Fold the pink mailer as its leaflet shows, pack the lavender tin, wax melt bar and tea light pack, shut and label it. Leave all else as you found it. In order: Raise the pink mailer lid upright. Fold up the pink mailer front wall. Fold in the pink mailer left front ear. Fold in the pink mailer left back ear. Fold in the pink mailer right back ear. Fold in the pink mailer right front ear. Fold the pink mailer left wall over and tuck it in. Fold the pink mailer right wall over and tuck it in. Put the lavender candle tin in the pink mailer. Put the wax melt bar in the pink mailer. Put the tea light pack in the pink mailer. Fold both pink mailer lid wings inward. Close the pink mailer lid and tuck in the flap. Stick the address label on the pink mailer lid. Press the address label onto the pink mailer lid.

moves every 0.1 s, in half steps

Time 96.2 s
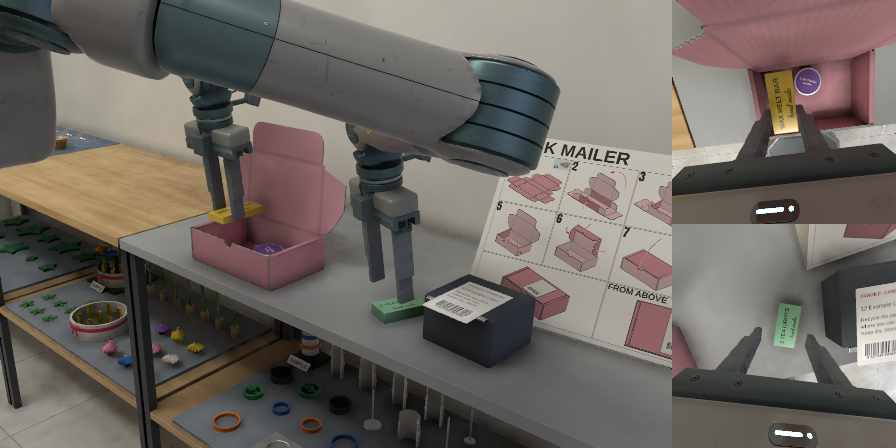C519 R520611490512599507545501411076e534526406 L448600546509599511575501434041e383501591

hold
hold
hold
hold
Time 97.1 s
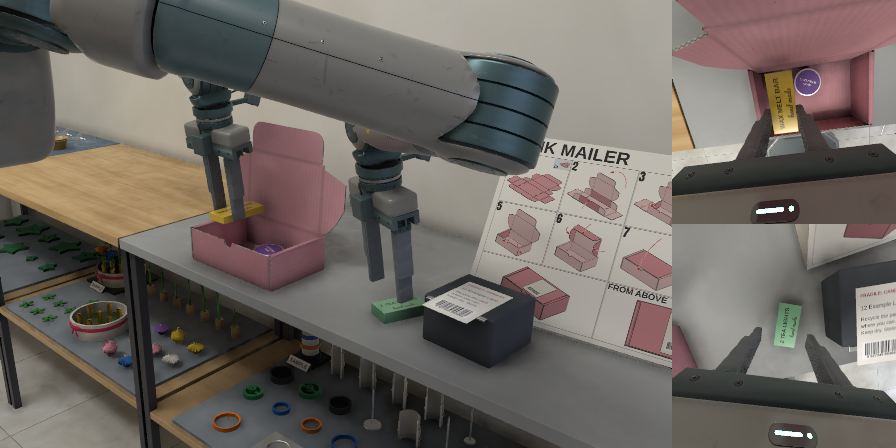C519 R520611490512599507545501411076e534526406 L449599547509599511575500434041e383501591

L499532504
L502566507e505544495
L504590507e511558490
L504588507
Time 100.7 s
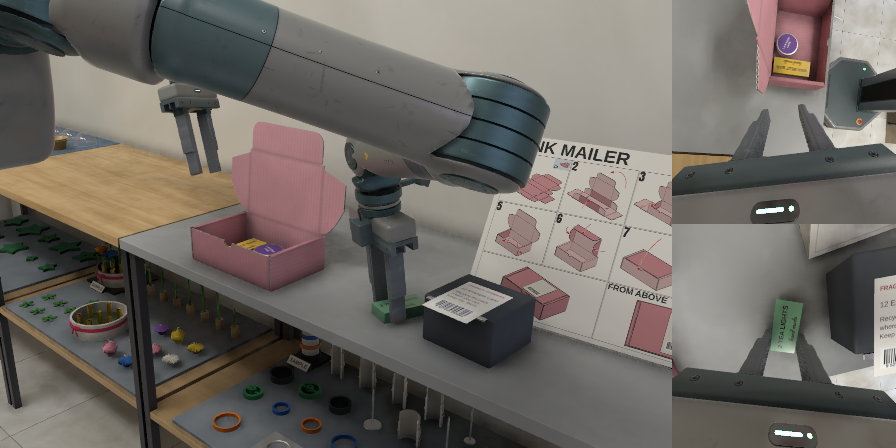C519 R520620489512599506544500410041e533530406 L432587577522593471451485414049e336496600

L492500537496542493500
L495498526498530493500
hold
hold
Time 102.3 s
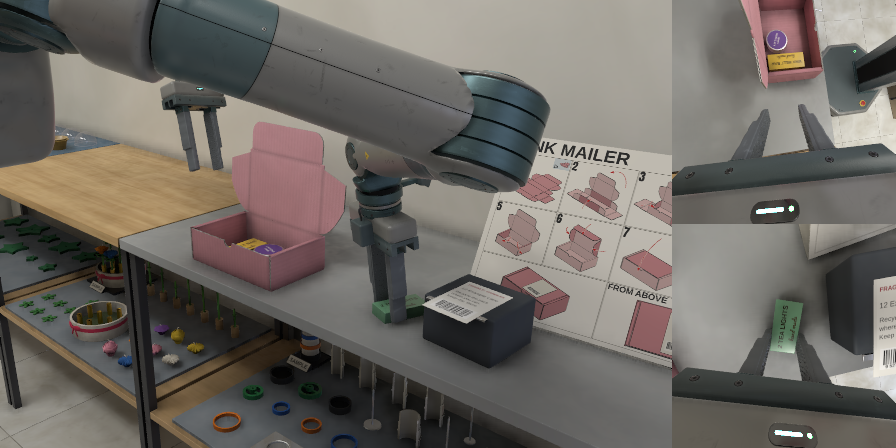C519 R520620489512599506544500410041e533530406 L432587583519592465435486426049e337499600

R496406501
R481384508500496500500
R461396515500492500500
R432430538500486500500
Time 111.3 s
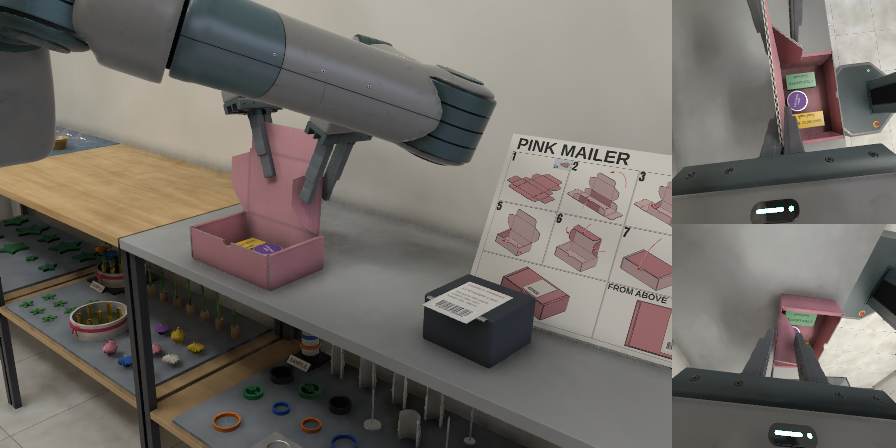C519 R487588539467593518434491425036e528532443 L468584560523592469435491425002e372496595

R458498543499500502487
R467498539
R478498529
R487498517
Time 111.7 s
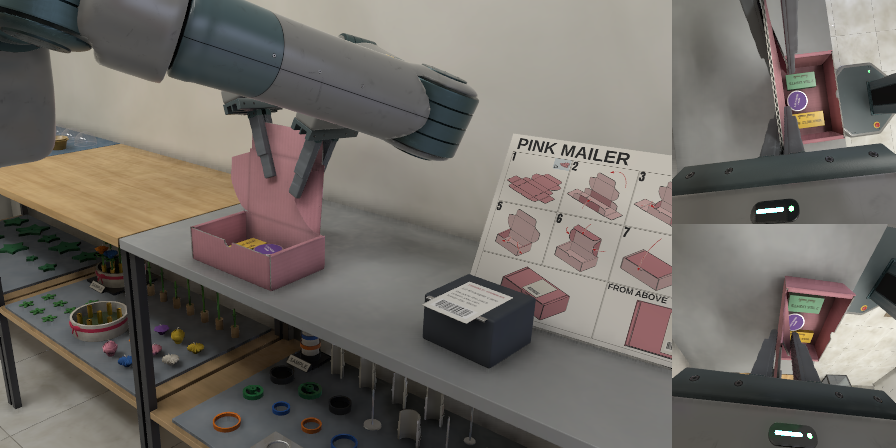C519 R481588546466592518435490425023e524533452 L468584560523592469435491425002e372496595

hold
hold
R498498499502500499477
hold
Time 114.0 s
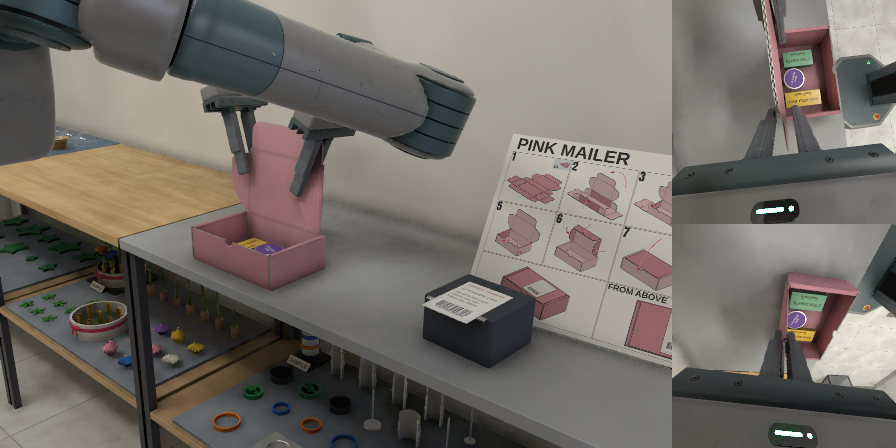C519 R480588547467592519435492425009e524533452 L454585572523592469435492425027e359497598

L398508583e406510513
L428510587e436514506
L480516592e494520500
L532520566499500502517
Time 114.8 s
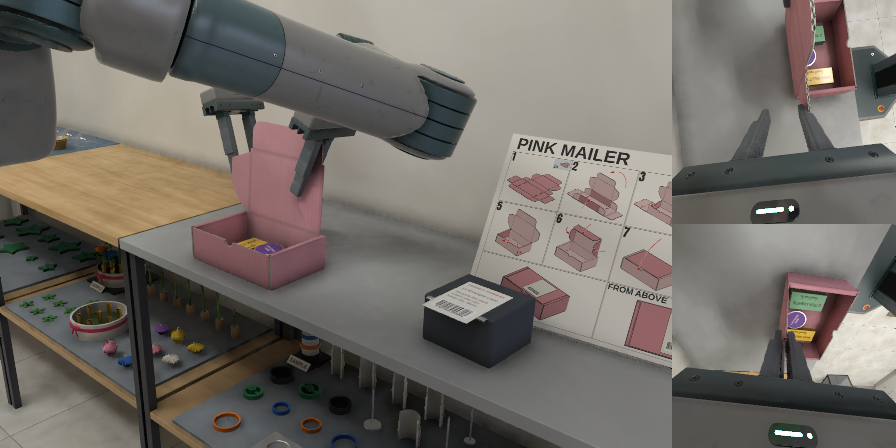C519 R481588547467592518435491425009e524533452 L452589584523592469435491425048e356501599

R499498498500500500500e499502504 L478492443e487488503
Re498500506 L483492440e496488501
L496494437e506490500
L510494437
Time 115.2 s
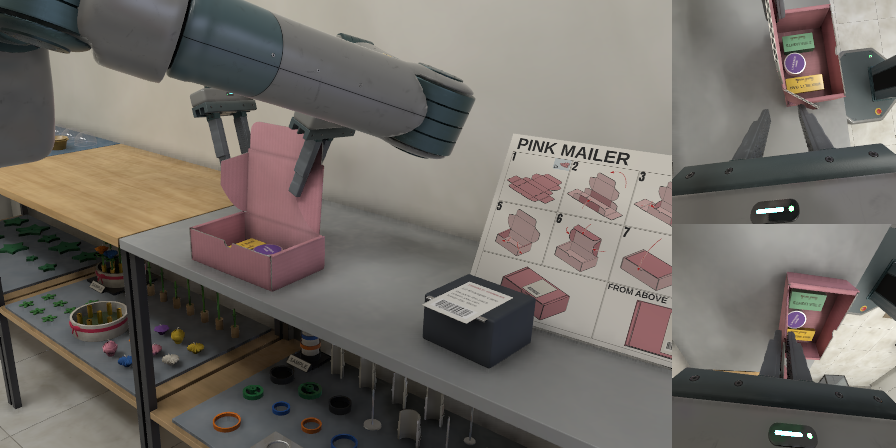C519 R480588547466592517436491423009e524533453 L450588575523593470435492425048e354498599

L522496440
L533496445498500501497
L543498453
L547498461498500499491
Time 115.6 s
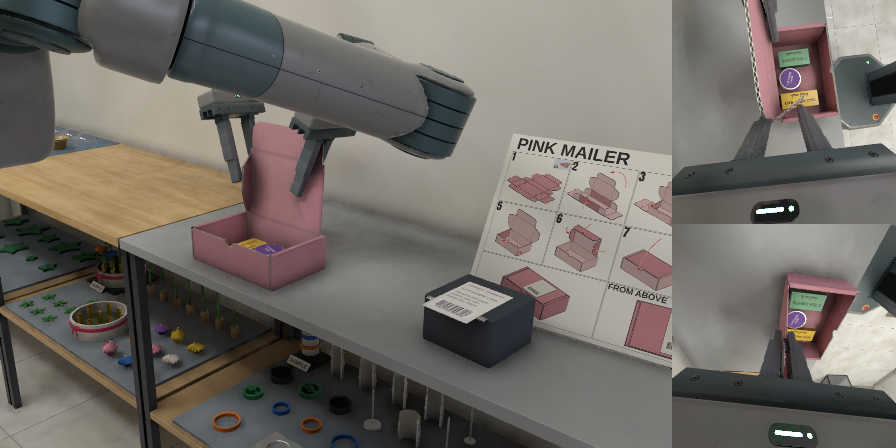C519 R481588547466592518435491425009e524533452 L456588566523592469435491425035e360498598

L548500465e557502488
L544498468500500500487e555500487
R496498499 L537498477
L525498484
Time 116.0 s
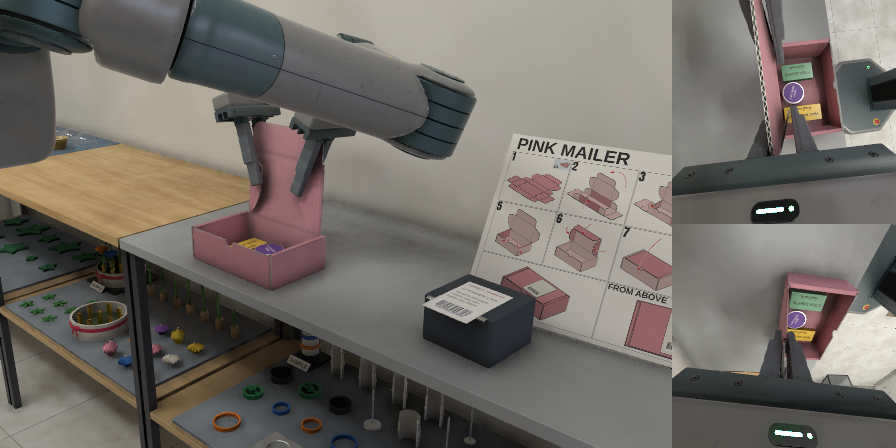C519 R481588547466592518434491425009e524533452 L464588561522593469434491425023e368497596

hold
L503498497
hold
L501498498501500498477
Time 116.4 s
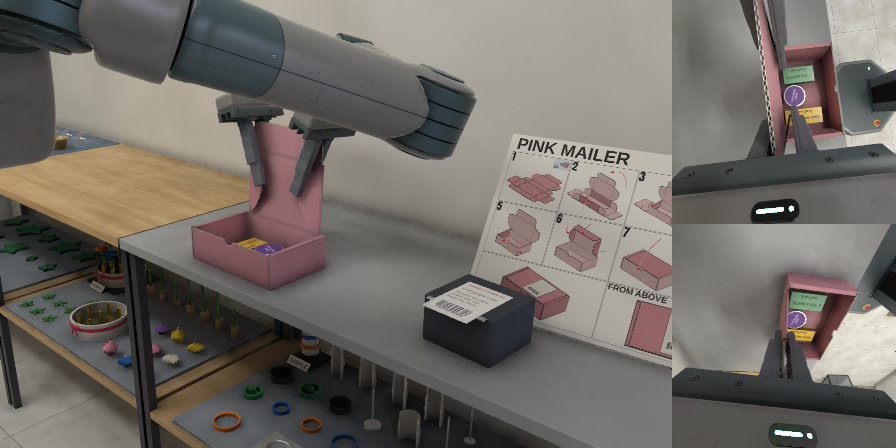C519 R481588547467592518434491425009e524533452 L465588561523592469435491425023e370498596

hold
hold
hold
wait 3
R500498500500502500510
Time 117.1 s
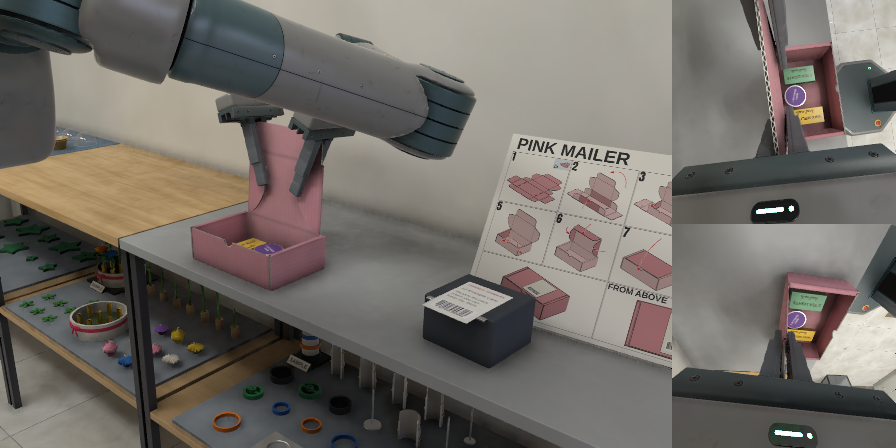C519 R480588547466592518435491424009e524533452 L465588561523592469434491425009e370498596

R500498500500502500507
hold
hold
R502498494
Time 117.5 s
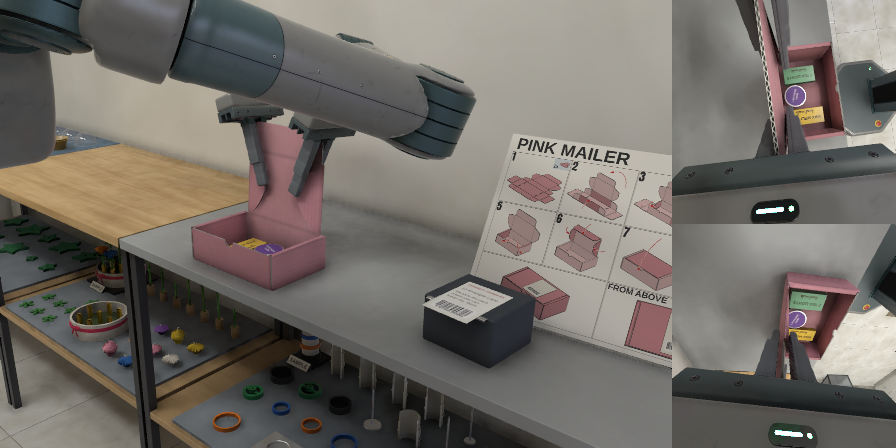C519 R481588547466592518435491425016e524533453 L465588561523592469435491425009e370498596

R520498470
R541498445500500500522
R557498430
R561498431500500500513
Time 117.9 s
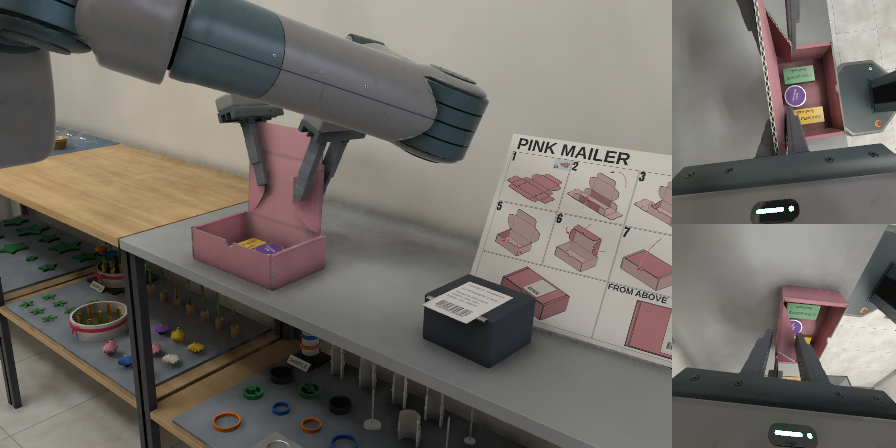C519 R487588540467592519434491425039e527533444 L465588561523592470435492425009e370498596

R564498438
R556500442500500500500
R518514439504500499500
R474530433509500498500
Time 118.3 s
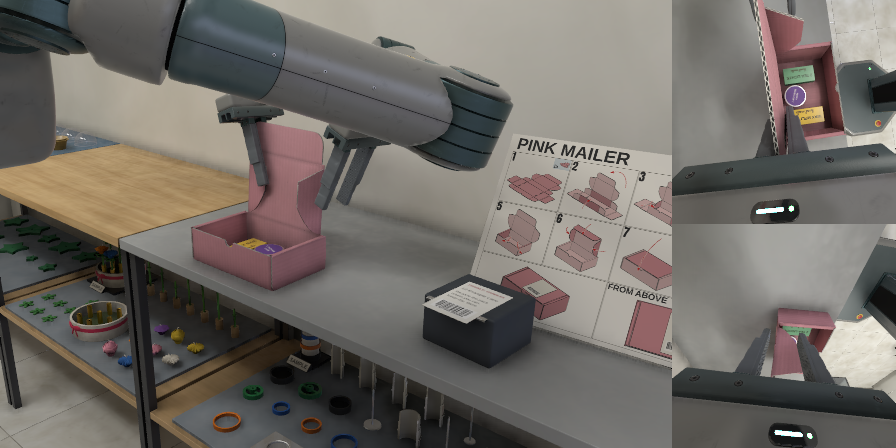C519 R496589530467592519434492425047e531532432 L465588561523592469434491425009e370498596

R440542429513500497500
R429544430513500497497
R429550448511500499500
R433552470506500500500
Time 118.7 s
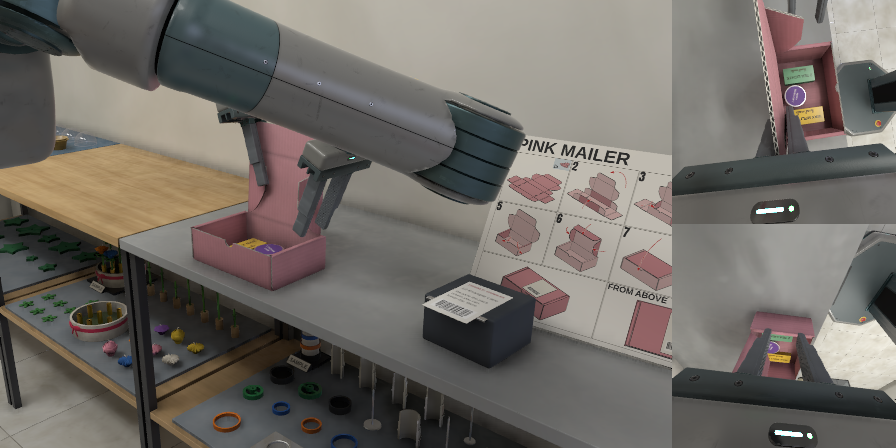C519 R485597518468591527434499425044e530538418 L465588561523592470435492425009e370498596

R449554491
R463548499
R479542501
R490534499 L498498499500500500510
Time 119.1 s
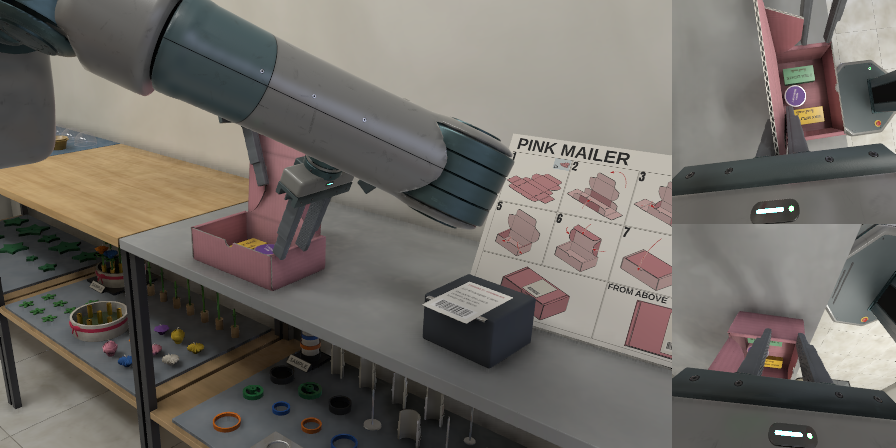C519 R478606517468591528434500425044e528543418 L465588561523592469434491425009e370498596

R496522499
hold
hold
L502494499
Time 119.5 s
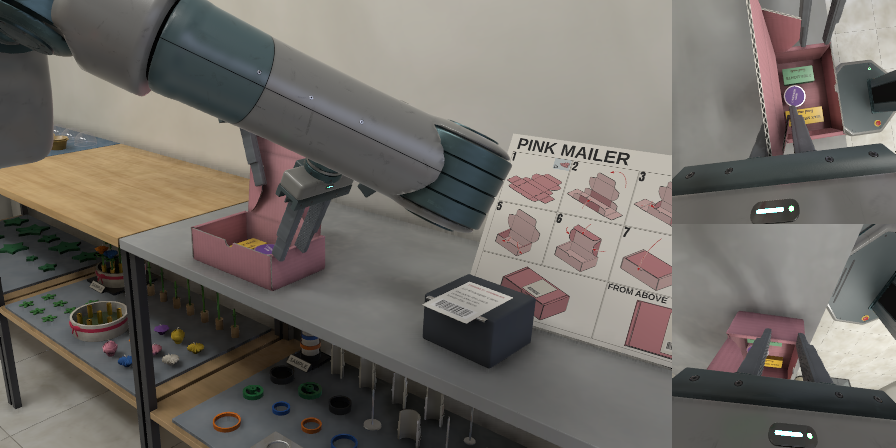C519 R478606517467590528434500425044e527544417 L465588560523592469434491425019e370498596

L517466490
L536432480501500502504
L550410474503500505500e553448481
L554404469e562442475
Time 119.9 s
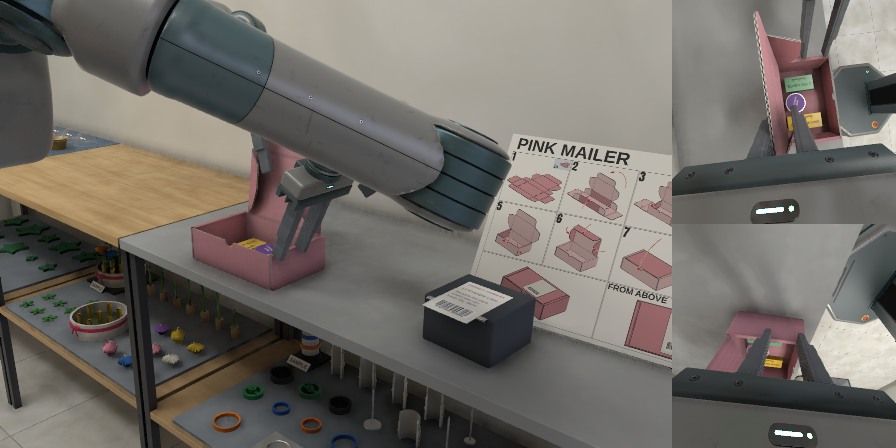C519 R478606517467590528434500425044e527544417 L470579558522593470435491425023e375493594

L554404467501500504503e561444473
L551408470499500504500e555454473
L534434480e536468480
L517468490
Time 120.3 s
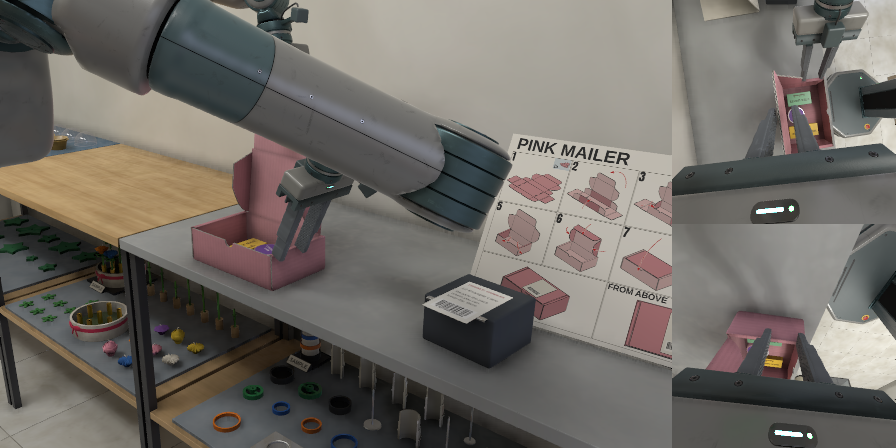C519 R478606517467590529434500425044e527544417 L479564553519593470435489425026e384484590

hold
hold
hold
L498500501500500500474
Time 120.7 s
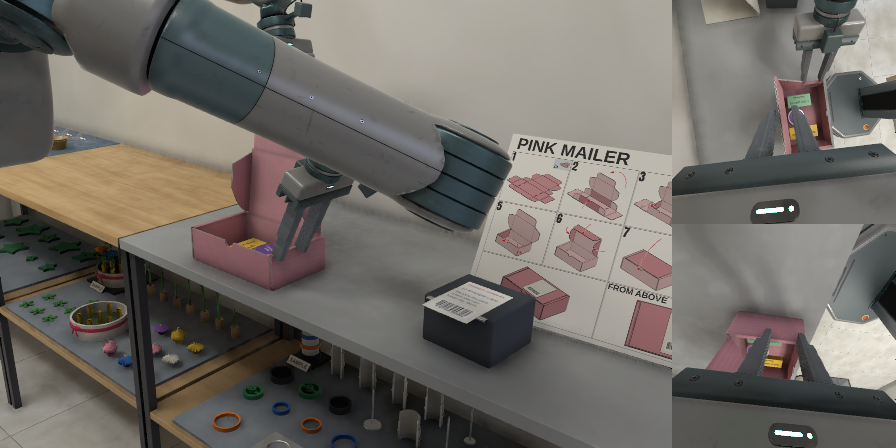C519 R478606517467590529434500425044e527544417 L480562552519593470435489425026e385483589

hold
hold
hold
L498498499501500498500
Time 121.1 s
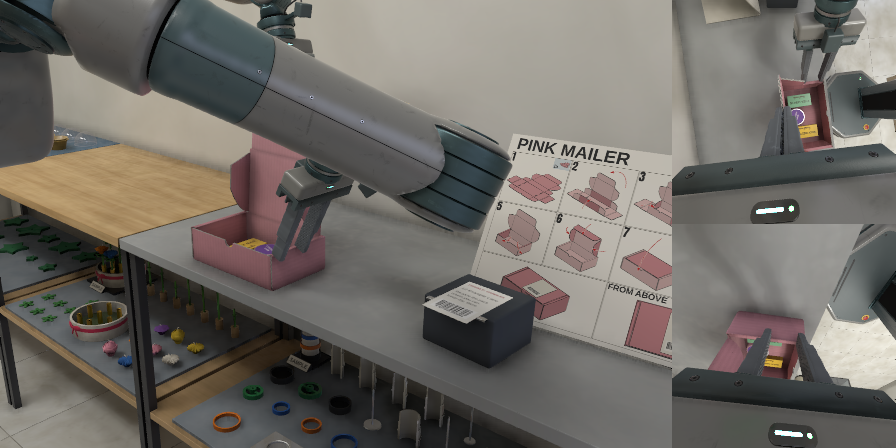C519 R478606517467590529434500425044e527544417 L480563552519593470435489425002e385483590

L496500499511500490500
L492500498524500479500
L491502496532500473500
L489502495535500470500
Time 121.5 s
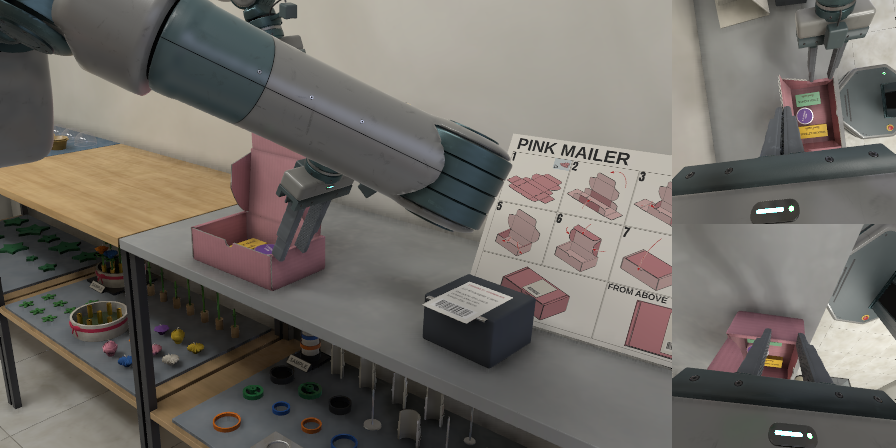C519 R478606517467590529434500425044e527544417 L479563552531594483435507424002e381479590

L489504495535500470500
L489506495537500470500
L487506495537500468500
L486508492537500470500
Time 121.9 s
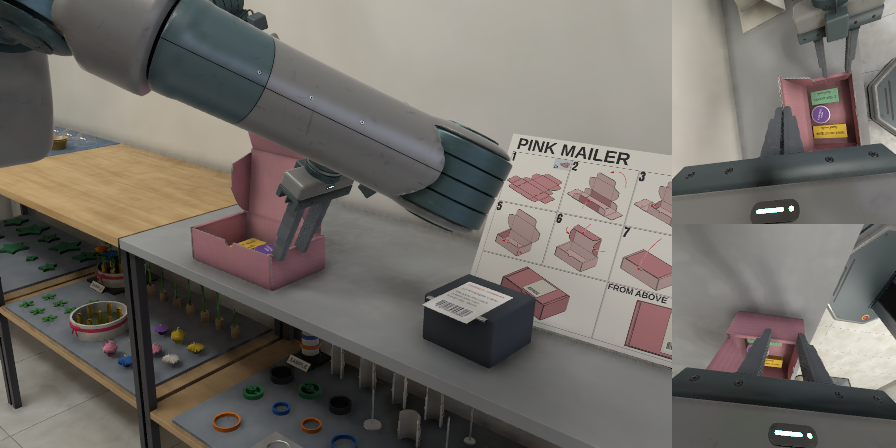C519 R478606517467590529434500425044e527544417 L477563550548588503439536429002e378474590

L487510493537500470500
L487510493537502470500
L489512493537502470500
L489512493535502470500e523560500
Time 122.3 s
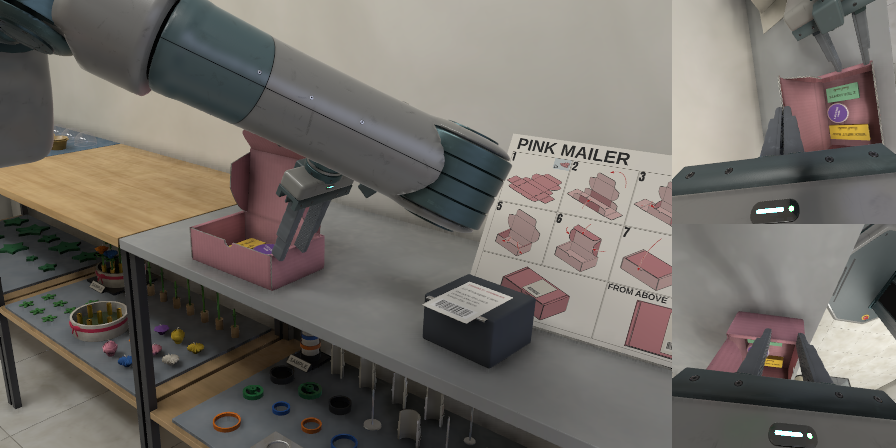C519 R478606517467590529434500425044e527544418 L475564548563574522449561440002e379480591

L492514492535502470500
R499522496 L492514492534502472500
L493514494534502472500
L493516494534500472500
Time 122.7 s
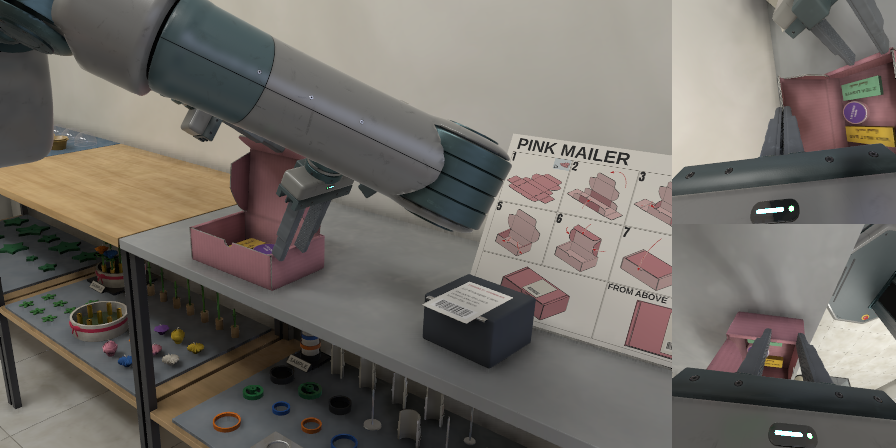C519 R478606517467590529434500425044e527544418 L474566547574558534460579453002e385493590

L495516495537500470500e538584483
L495516495537500470500
L497516497537500470500e520600480
L497516497534500472500e496620482
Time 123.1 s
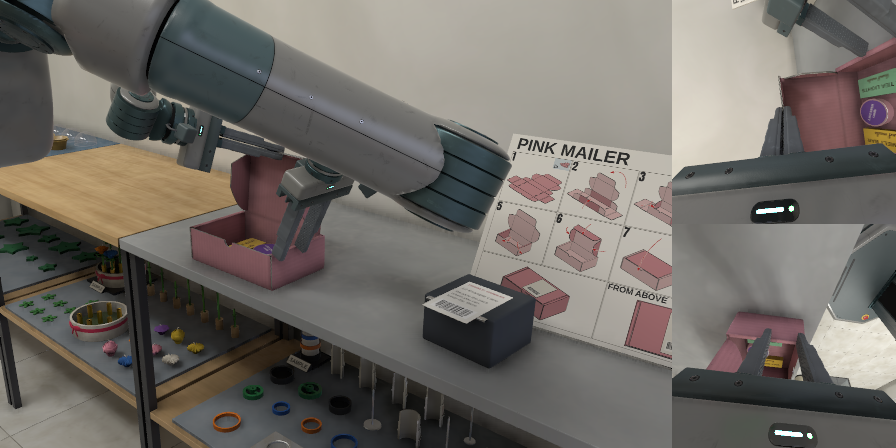C519 R478606517467590529434499425044e527544417 L473569545584531545479594475002e391509587

L496516499535500470500e478632482
L496516499535498470500e466634481
L498518499537498470500e460626479
L498516501535498470500e455618476
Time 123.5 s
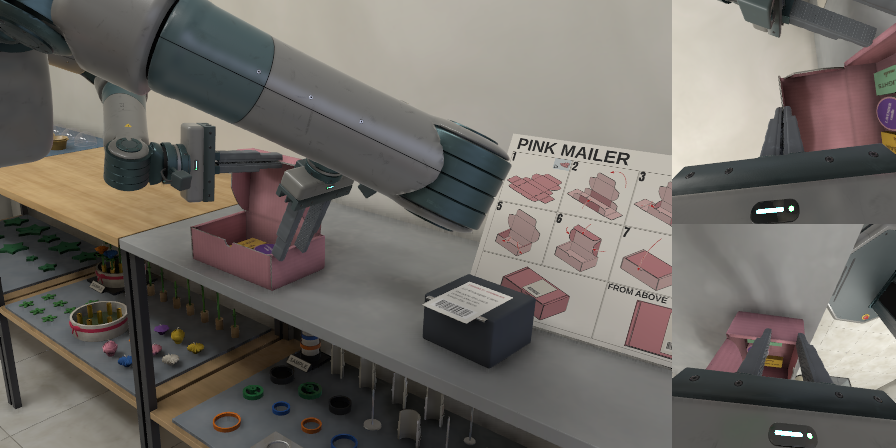C519 R478606517467590529434499425044e527544417 L473572545588505548497600496002e385532584

L498516501535498470500e454610471
L498516501532498473510e450600470
L493516496513498491508e443580479
L487518488489498512504e451548491
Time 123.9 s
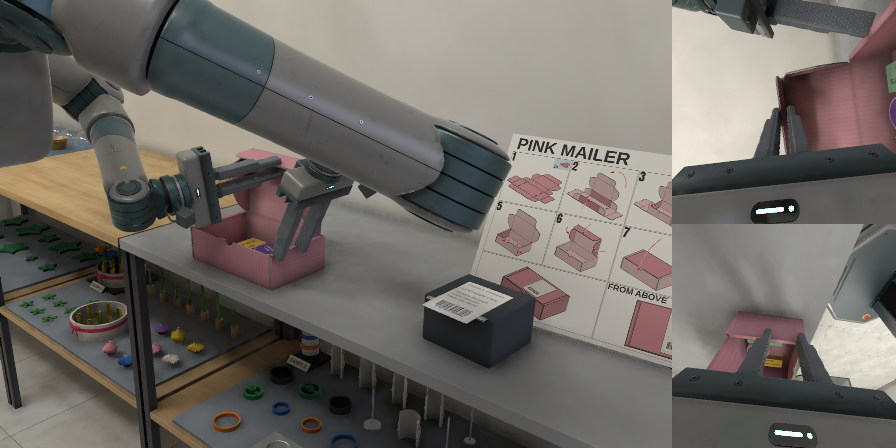C519 R478606517467590529434500425044e527544417 L473575544587486547510599511012e376549580

L480522480471498525500
L476524475465498530507
L471528470463500532500
L469532467462500534503e495496503
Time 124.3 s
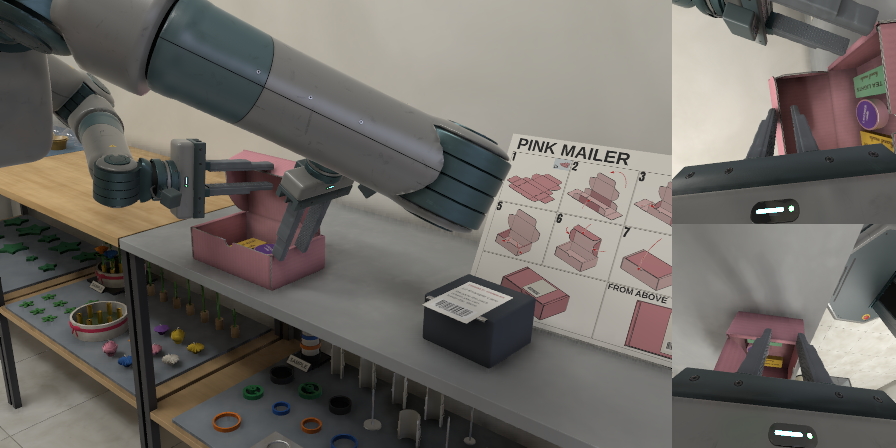C519 R478606517467590529434500425044e527544417 L468579540587512548492599490028e371552580

L467534467462496534500e504498499
L467534467464494534500e512502493
L469534467466490535500e520508489
L471534468468488535500e525510484
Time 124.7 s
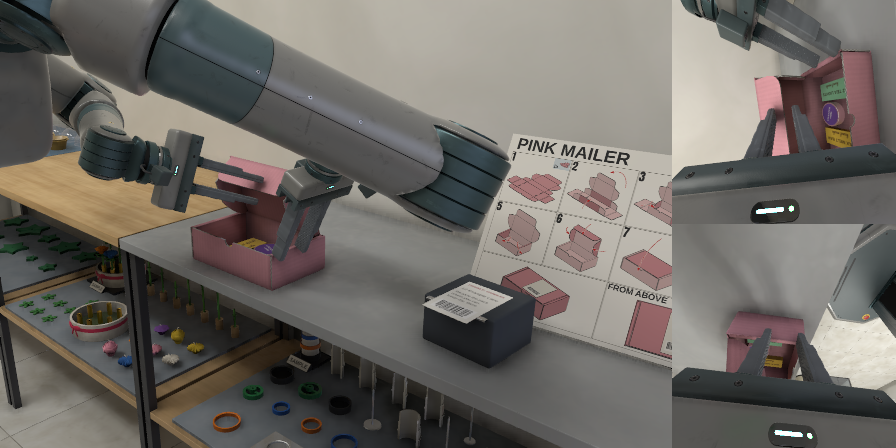C519 R478606517467590529434500425044e527544417 L463584534579539547474591469028e373553579

L473534468470488536500e528512480
L475536471471486538500e530512479
L475538471471486538503e530512479
L476538473473488539500
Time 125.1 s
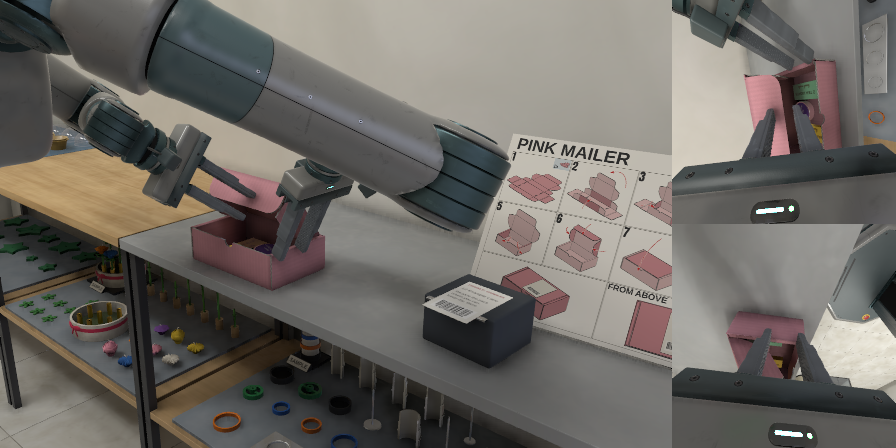C519 R478606517467590529434500425044e527544417 L459590529564562545459577452031e378555575

L477540476473488539500
L479540476473490540500
L481542478473490540500
L484544481475492541500e527490493
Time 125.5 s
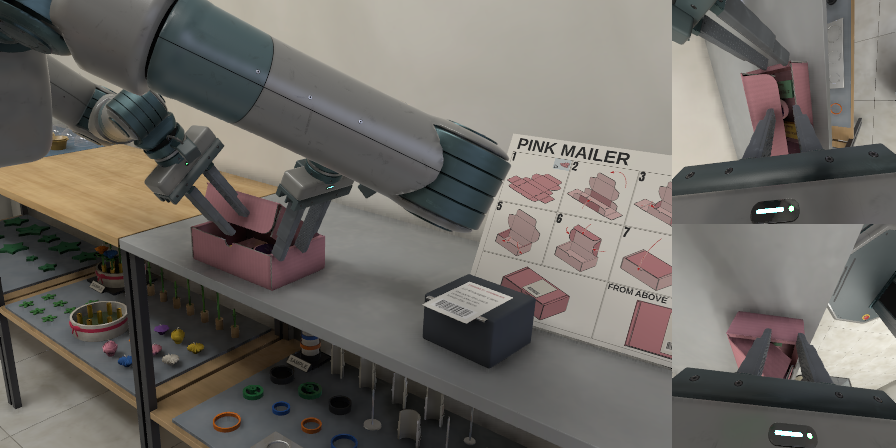C519 R478606517467590529434500425044e527544417 L455597524544581537447558438031e383557571

L488546484475492541500e533466507
L489546487475494541500e537446518
L490544489472496536500e527444522
L492540492473496530500e515452522
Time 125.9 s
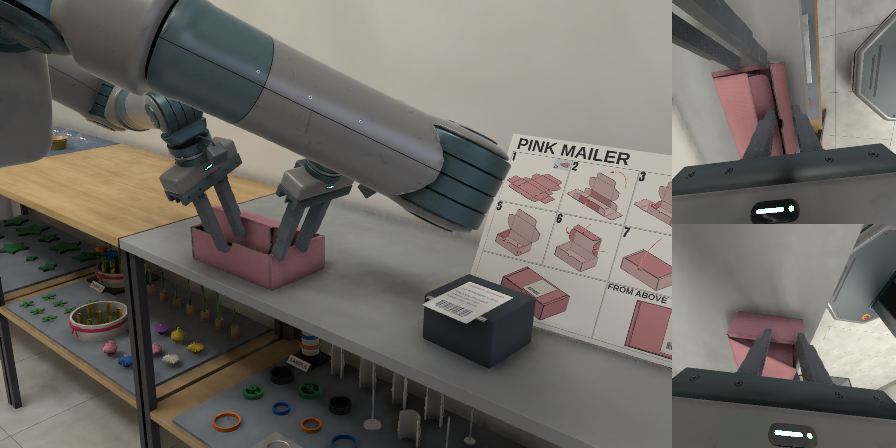C519 R478606517467590529434500425044e527544418 L453604522525593527439537430031e388551573

L495526497481498518500e506468516
hold
L498506499
hold
hold
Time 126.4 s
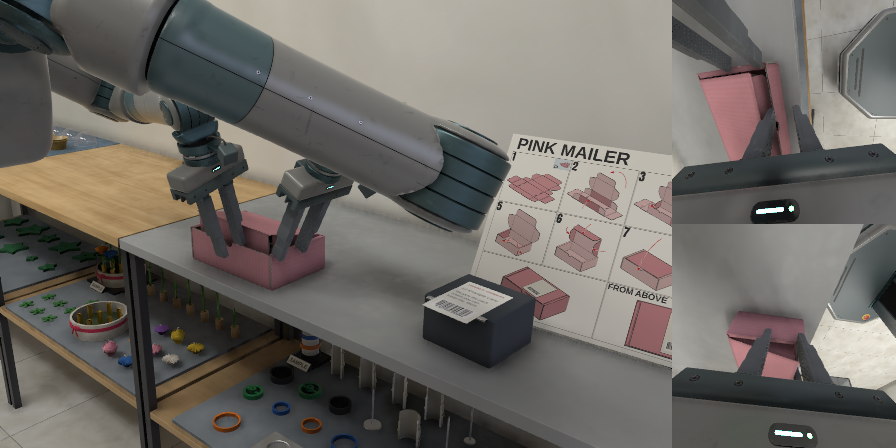C519 R478606517467590529434500425044e527544417 L453607522518596520438527427031e389547575

R498504499497498495500
R499484504
R497448510
R491416520
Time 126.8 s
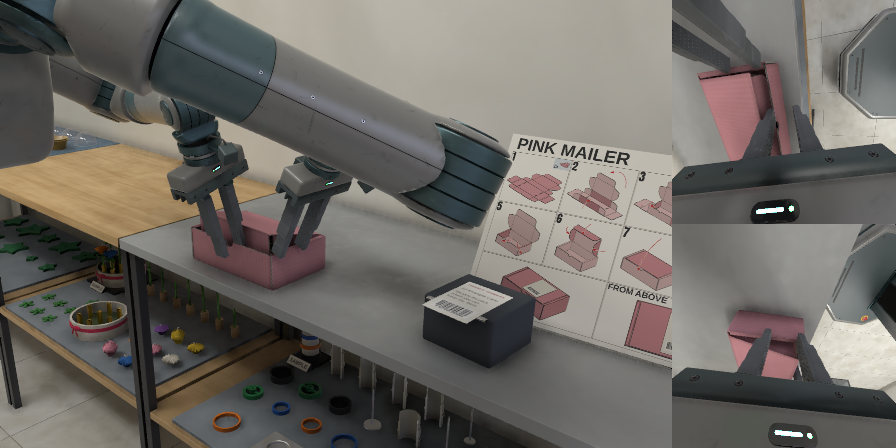C519 R478603518468591528434500425044e528543419 L453606522518596520438527427031e389547575

R474424545e506470566
R457458571499498498500e492488595
R461504568
R474534545499500498500 L496502499
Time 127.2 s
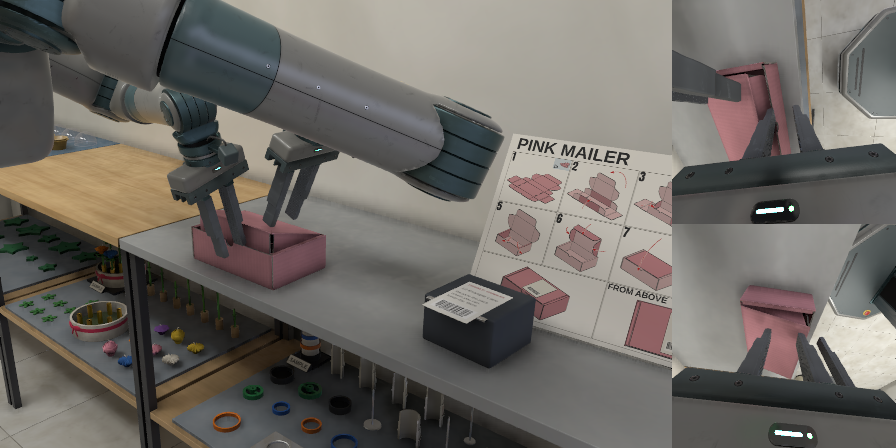C519 R473595528469591527435500424044e528540432 L453607522518596520438527427031e389547575

R489534518 L491490494499500502500
L487474486e514474508
L484458481e526450513
R498504499 L479452484e528432518
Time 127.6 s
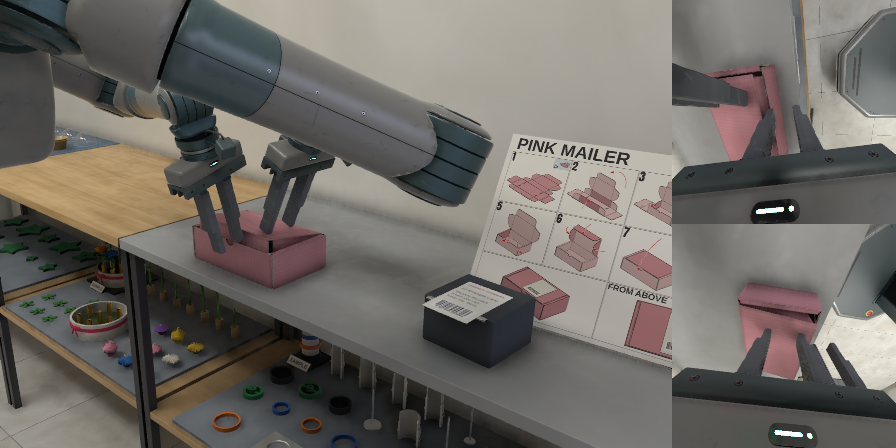C519 R472599530469591526435500424044e526542434 L451603520517596520437526427031e392543576

R503512505 L467454500e509428529
R506522510 L454460517e482442537
R506526510 L444462531
R502524507 L441462536
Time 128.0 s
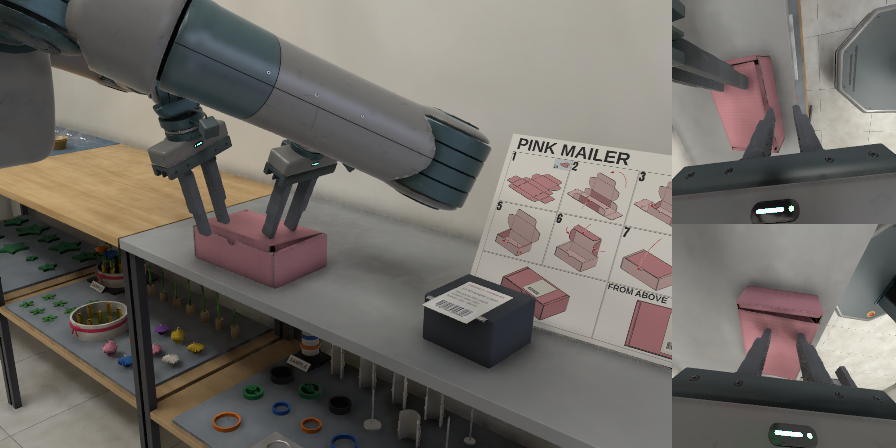C519 R473602531469591527435500424044e525543435 L445596522517596520437526427031e390532581

R499522502 L441462536
R498518499 L444464533
R498512499 L461476521
L480488511
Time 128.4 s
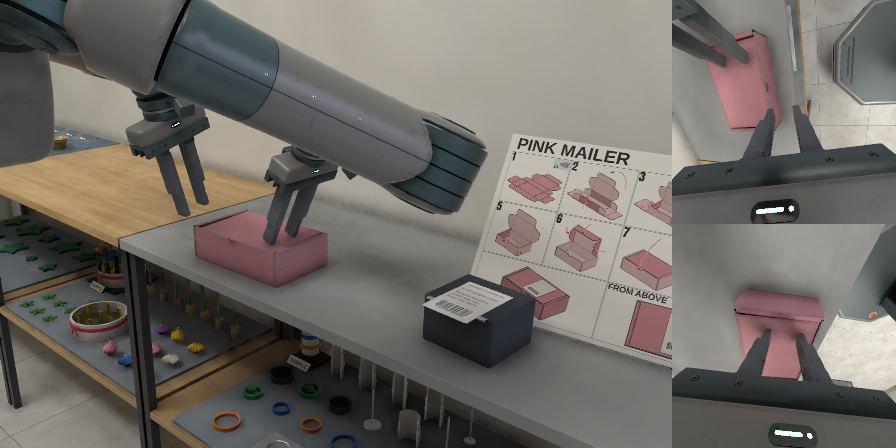C519 R473604531469591527434500424044e525545434 L435589527517596520437526427031e382528587

R500508500
hold
hold
R509474482499500496500 L507500512494502498500
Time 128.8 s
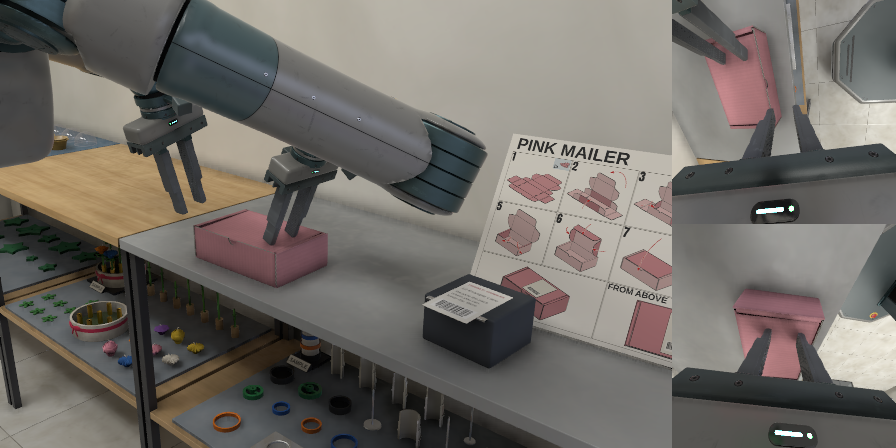C519 R473604531469591527434501424043e525545434 L435589528517597520437526427031e381528588

R520444462500502492500 L514502524488502497497
R540440434502504484500 L520504536485502494500
R558462412504506478497 L520504534483502494500
R572484397505508474500 L520504534483500494500
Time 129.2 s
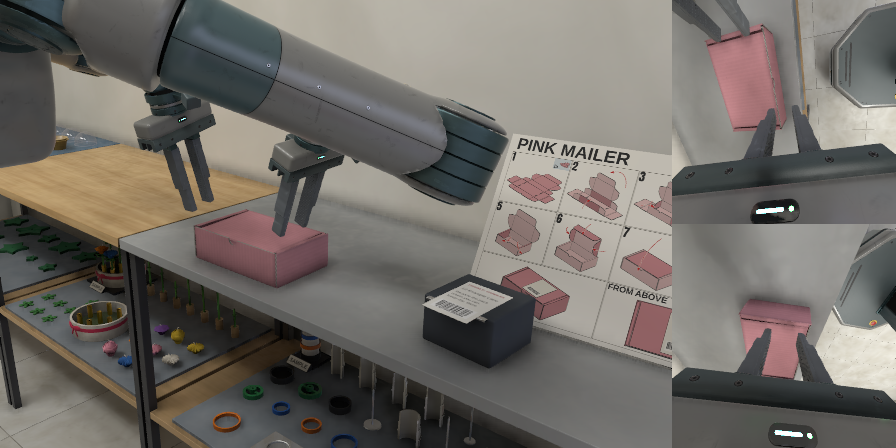C519 R479597522478593529433507426041e529539425 L438590533519597512437521425028e372527591

R578492392505508474500 L520504534483500494500
R580496393505508474500 L521504537483500494500
R579496395505508472500 L519504538483502494500
R579496395505508472500e499458378 L520504536483502494500
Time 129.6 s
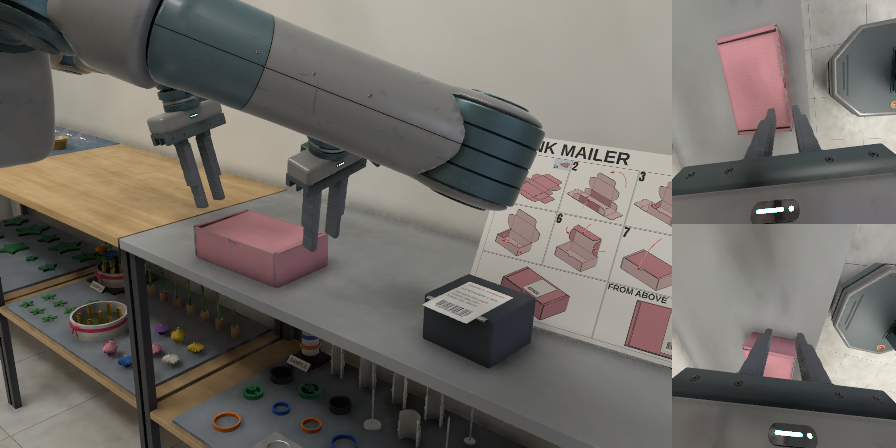C519 R494596503495594533432521430041e531533403 L442591540522597501437515424028e362527594

R577494394505508472497e493454378 L520504536483502494500
R577494394505508472500e486450379 L521504537485502494500
R578496392505508472500 L521504537485502494500
R579496395505508472500 L519504538483500494500
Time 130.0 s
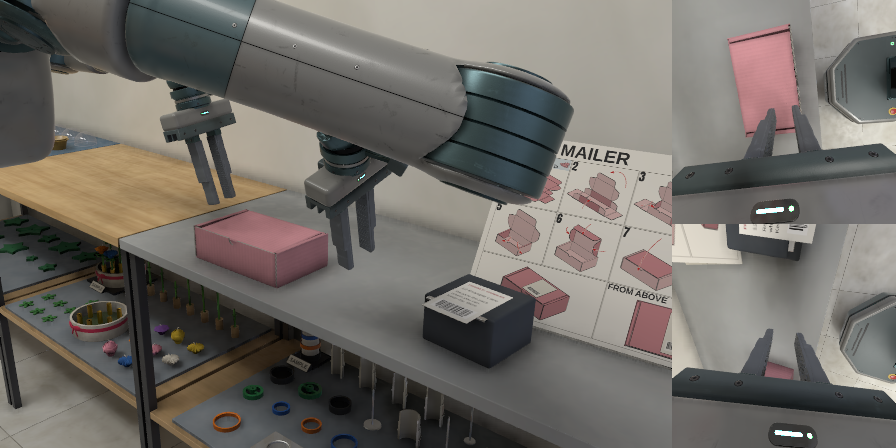C519 R508595484512592537433535434038e529525380 L446592546525596491436510423028e355527595

R579496395505508472500 L519504538483500494500
R579494395505508472500 L521504539483500494500
R577494394505508472497 L521506537483502494500
R577494394505508472500 L521504537483502494500
